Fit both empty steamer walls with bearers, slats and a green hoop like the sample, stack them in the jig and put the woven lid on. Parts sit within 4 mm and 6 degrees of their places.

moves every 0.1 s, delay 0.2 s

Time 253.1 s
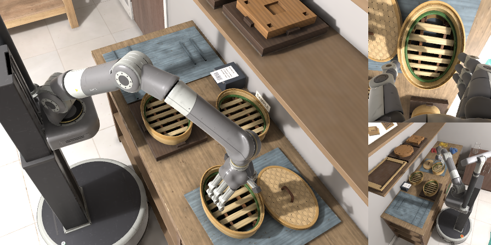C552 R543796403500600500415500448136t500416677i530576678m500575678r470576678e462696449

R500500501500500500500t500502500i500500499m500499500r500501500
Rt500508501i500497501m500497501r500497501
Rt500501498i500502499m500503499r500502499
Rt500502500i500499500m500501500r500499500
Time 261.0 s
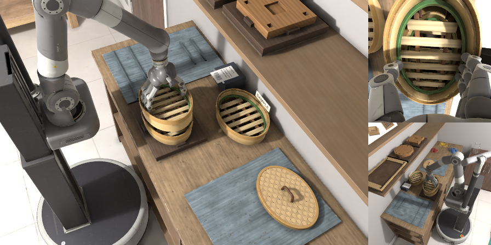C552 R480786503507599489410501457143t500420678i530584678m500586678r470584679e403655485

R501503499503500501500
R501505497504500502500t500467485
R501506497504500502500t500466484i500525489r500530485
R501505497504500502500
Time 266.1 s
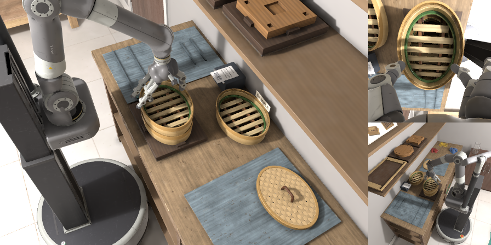C552 R480776501501600500410501457115t500427676i530625657m500565678r470624657e399654481

Rt500509500m500488500 B498500521
Rt500510500m500488500 B498500528
Rt500510500m500488500 B497500534
R500500501t500510500m500488500 B496500540
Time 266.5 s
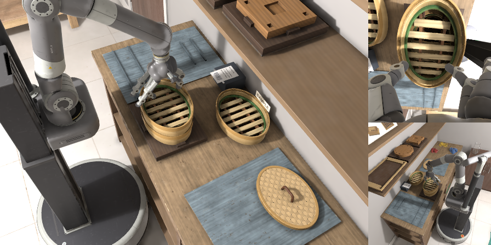C552 R479776505501600500411501454088t500437676i530625657m500547678r470624657e398654482

Rt500510500m500488500 B496500546
Rt500511500m500488500 B495500552
Rt500512500m500495500 B495500557
R499500500t500512500m500496500 B495500562
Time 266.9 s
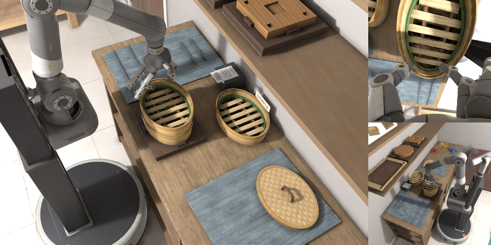C552 R473776517501600500417501444062t500448676i530625657m500533678r470624657e395654484

Rt500512500 B494500566
Rt500512500m500498500 B493500570
Rt500512500 B493500574
Rt500505499i500498502m500491498r500498502 B493500577
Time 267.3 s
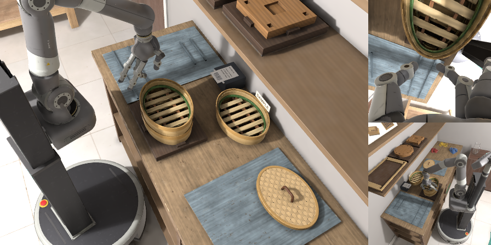C552 R460776535501600500429501429041t500461676i530625657m500526678r470624657e390654488

Rt500503500i500500501m500499500r500501500 B493499579
Rt500504499i500499501m500495499r500500501 B493499582
Rt500503500i500500499m500504501r500501500 B492499582
Ri500501499 B492499583
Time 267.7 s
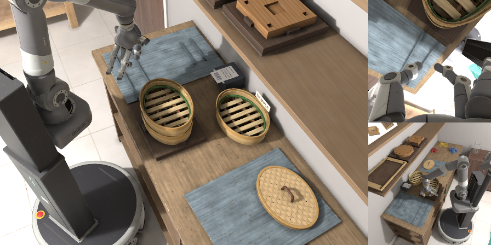C552 R440776552501600501448501415027t500470676i530624657m500521677r470624657e383654490

Ri500504496 B493499583
B493499583
B492499581
Ri500504496 B492499579
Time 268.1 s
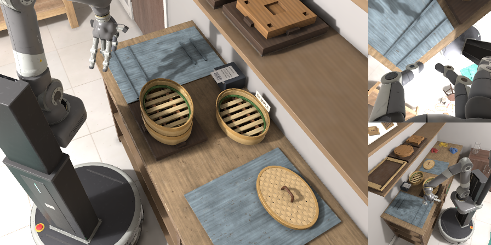C552 R414776565501600501471501404027t500473676i530622660m500524678r470624657e375654491

B493499577
R500500500 B494499574
B494499571
B494499567
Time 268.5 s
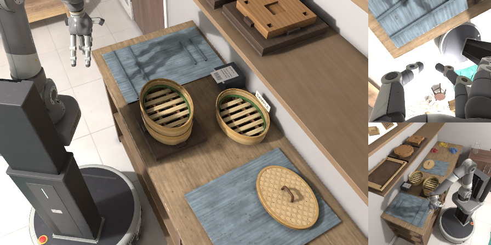C552 R387776571501600501495501400028t500473676i530622660m500524678r470625657e367654489

B494500562
B495500557
B495500553
B496500547
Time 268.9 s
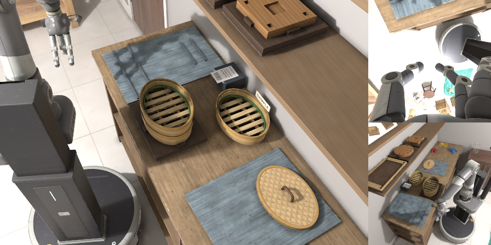C552 R364776571500600501516501401028t500473676i530622660m500524678r470625657e361654487

B497500541
R501500501 B497500535
B497500528
B498500521
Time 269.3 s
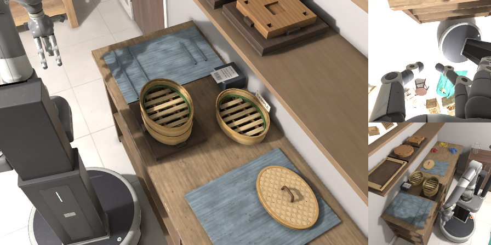C552 R348776568500600501531501405028t500473676i530622660m500524678r470625657e357654484

B499500515
R501500500 B499500508
B497500502
B491500500
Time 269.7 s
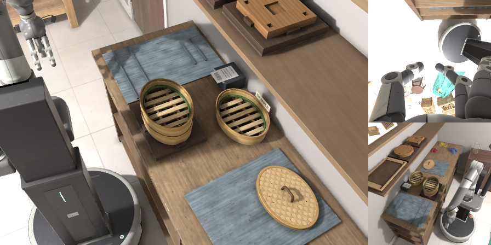C552 R340776566500600501537501407028t500473676i530622660m500524678r470625657e356654483

B481500500
B471500499
B461500499
B453500499
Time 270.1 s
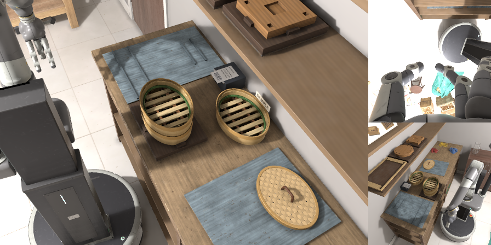C552 R341776562500600501538501407028t500473676i530622660m500524678r470625657e357654479

B447500499
B441500499
B437500500
B434500500
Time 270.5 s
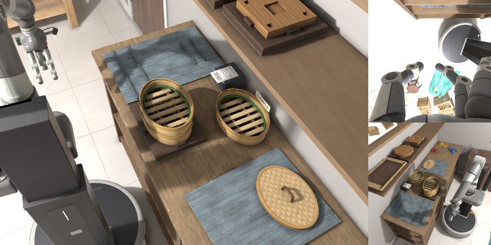C552 R348776543500600501538501407028t500473676i530622660m500524678r470625657e364654460

B433500500
B434500500
B437500500
B441500500
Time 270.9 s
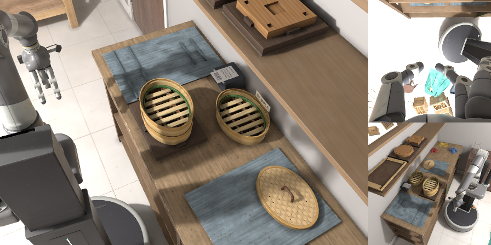C552 R356776519500600501538501407028t500473676i530622660m500524678r470625657e373654433

B446500500
B453500500
B461500500
B470500500
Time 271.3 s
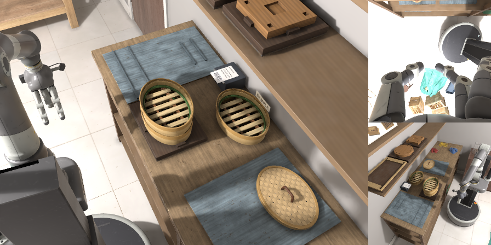C552 R366776490500600501538501407028t500473676i530622660m500524678r470625657e381654408

B479500500
B489500500
B498500498
B503500491
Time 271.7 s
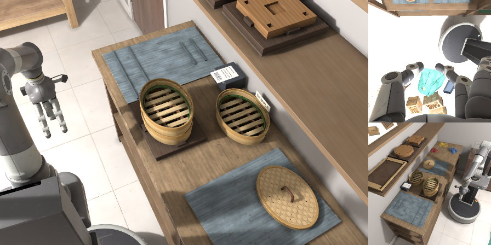C552 R370776477500600501538501407028t500473676i530622660m500524678r470625657e386654394

B506500481
R501500500 B509500470
B511500461
B513499453
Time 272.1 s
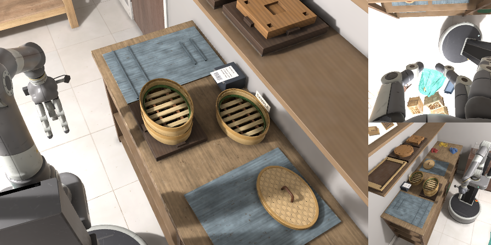C552 R373776478500600501535501406028t500473676i530622660m500524678r470625657e387654395

R501500500 B516499445
R501500500500501500500 B518499439
B519499433
B520499428
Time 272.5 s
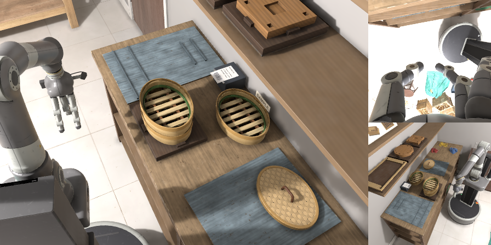C552 R388776486500600501521501402028t500473676i530622660m500524678r470625657e389654402

R501499500 B521498424
B522498422
B523498422
B523498422
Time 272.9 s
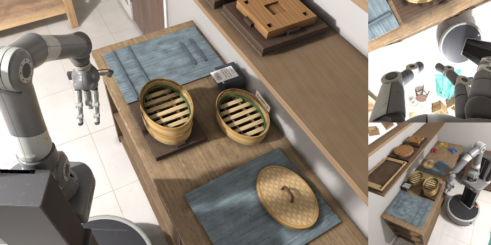C552 R413776493501600501498501400028t500473676i530622660m500524678r470625657e395654410

B522498423
B521498427
B519499431
B518499436
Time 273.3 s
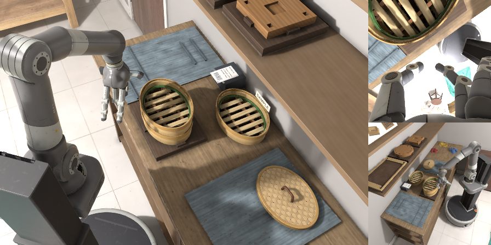C552 R437776495501600501477501403028t500473676i530622660m500524678r470625657e404654419

B517499440
B515499447
B512499455
R499500500 B510499464
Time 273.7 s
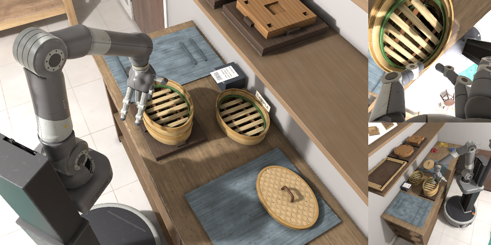C552 R464776491501600501456501410028t500473676i530622660m500524678r470625657e412654424

B508499473
B505499483
R499500500 B502499493
hold
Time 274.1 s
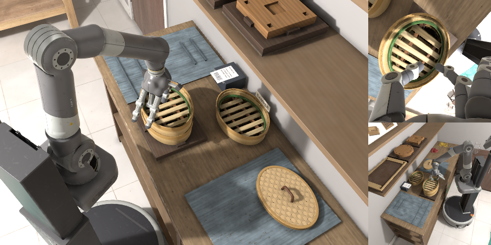C552 R476776487501600501445501416028t500473676i530622660m500524678r470625657e418654426

hold
R500500500500499500500
hold
hold
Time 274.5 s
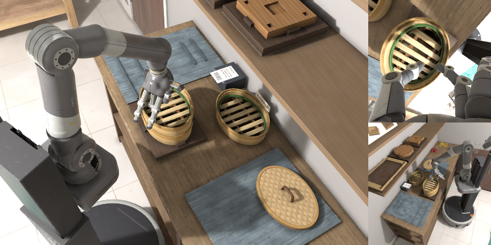C552 R477776486501600501444501417028t500473676i530622660m500524678r470625657e418654426

R510505496498513502500 B500500500
R521511491497526503500
R527514489497532504500
R526516488497532505500
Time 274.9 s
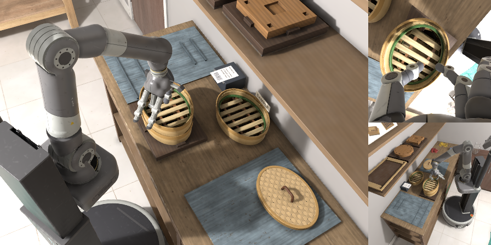C552 R479777485500600499439499421028t500473676i530622660m500524678r470625657e420654428

R517521492498522504500
R509527497499510502500
R503526499
R500522499500501499500
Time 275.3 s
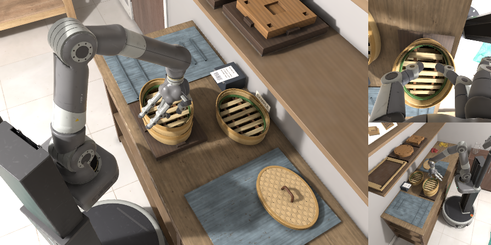C552 R489785481492600496412491454028t500473676i530622660m500524678r470625657e429657437

R499515499
R499509500
R500505501
R499504500
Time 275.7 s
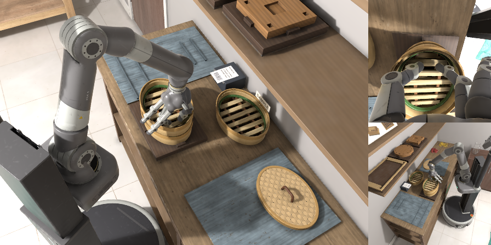C552 R490794481492600496410491457028t500473676i530622660m500524678r470625657e434660443

Rt500498501
hold
hold
hold
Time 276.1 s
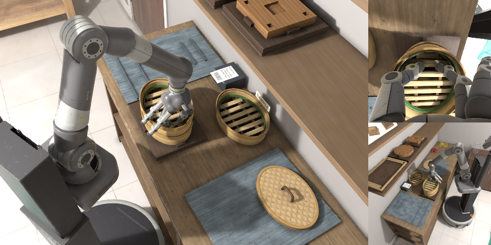C552 R490795481493600497410492457026t500475675i530622660m500524678r470625657e434660443

R498502499t500497502
R497501499
Rt500497502
R498502499
R497502499t500498501
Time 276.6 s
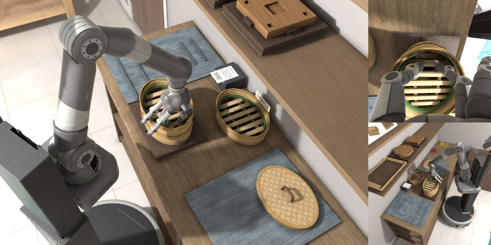C552 R490795481493600497410492457028t500473676i530622660m500524678r470625657e433660442

hold
hold
R499501500
R499497500
R499486500t500501500
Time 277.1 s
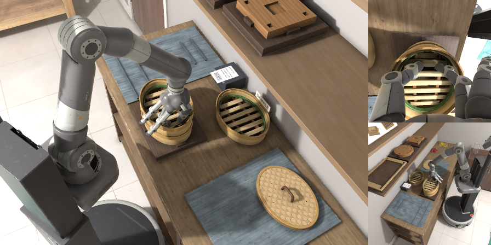C552 R489795480493600497410492457029t500472677i530622660m500524678r470625657e433659442

R499475500t500501499
R498476502501500499500t500502499
R497481506501500498500
R496484508501500498500e485496496
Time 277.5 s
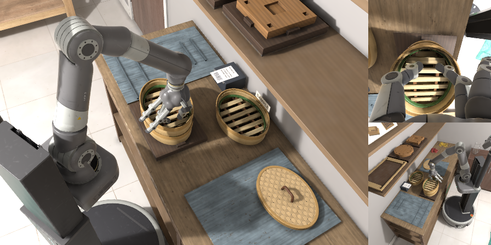C552 R489789480492600496410492457029t500472677i530622660m500524678r470625657e430658439

R496484508501499497500e483497499
R496486507501499497500e484497499
R497489505501500498500e486498500
R497491506501500498500e487499501
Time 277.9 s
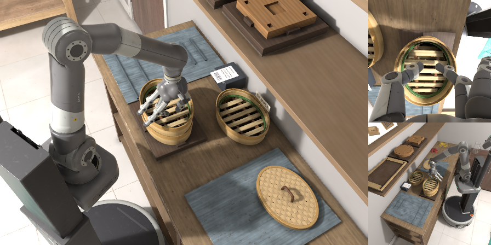C552 R487782483496600498410495457028t500473676i530622660m500524678r470625657e424656436

R498493505501500498500e490499500
R499496502e495499500
hold
hold
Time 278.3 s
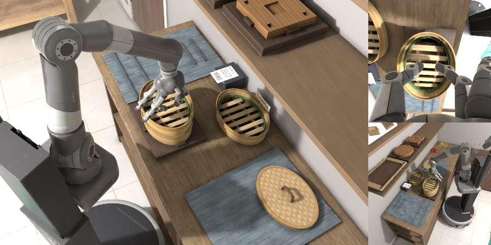C552 R486777486500600500410500456028t500473676i530622660m500524678r470625657e418655436

hold
hold
R511498492
R524496484
